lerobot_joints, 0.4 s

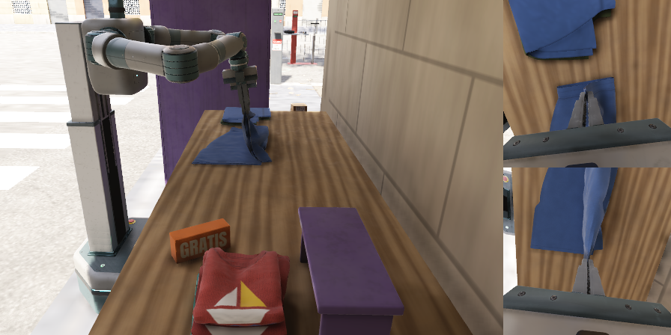R joints 86 41 -82 113 -98 93 -21, 591 -187 218, 14 1 -99, 99 3 14, 2. L joints 86 48 -99 115 75 -77 -20, 573 243 109, 14 0 -99, 99 2 14, 6. Torso joints 740. Base. Camera 683 -1667 593, -4 92 -38, 100 5 1
{"right_j1.pos": 86.3, "right_j2.pos": 40.9, "right_j3.pos": -81.6, "right_j4.pos": 112.7, "right_j5.pos": -98.1, "right_j6.pos": 93.4, "right_j7.pos": -20.8, "right_grip.pos": 2, "left_j1.pos": 86.0, "left_j2.pos": 48.1, "left_j3.pos": -99.1, "left_j4.pos": 114.9, "left_j5.pos": 74.8, "left_j6.pos": -77.1, "left_j7.pos": -19.5, "left_grip.pos": 5, "t1.pos": 739.7, "forward.pos": 0.0, "left.pos": 0.0, "turn_left.pos": 0.0}

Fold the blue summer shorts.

{"right_j1.pos": 86.4, "right_j2.pos": 41.1, "right_j3.pos": -81.5, "right_j4.pos": 113.4, "right_j5.pos": -98.0, "right_j6.pos": 93.6, "right_j7.pos": -20.3, "right_grip.pos": 0, "left_j1.pos": 86.1, "left_j2.pos": 48.3, "left_j3.pos": -99.1, "left_j4.pos": 115.4, "left_j5.pos": 74.7, "left_j6.pos": -77.3, "left_j7.pos": -19.2, "left_grip.pos": 6, "t1.pos": 739.7, "forward.pos": 0.9, "left.pos": 0.0, "turn_left.pos": 0.0}
